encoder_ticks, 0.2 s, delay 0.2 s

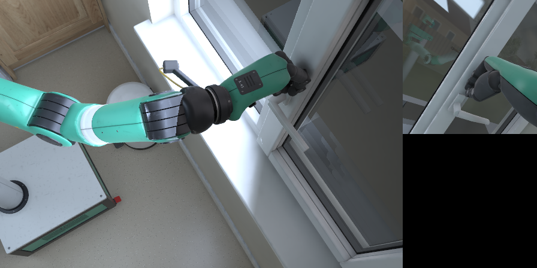R joints 50 82 57 41 -73 -27, 763 -549 1538, 61 -10 -79, 78 -13 62, 0, tips 21 48 154, 30 64 154, 6 59 152. Camera 443 -763 2262, 17 28 -95, 86 -51 0
2619,2981,2692,2515,1215,1744,0,21,48,154,30,64,154,6,59,152

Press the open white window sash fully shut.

2627,2984,2684,2527,1208,1736,0,21,51,153,29,62,154,6,63,154
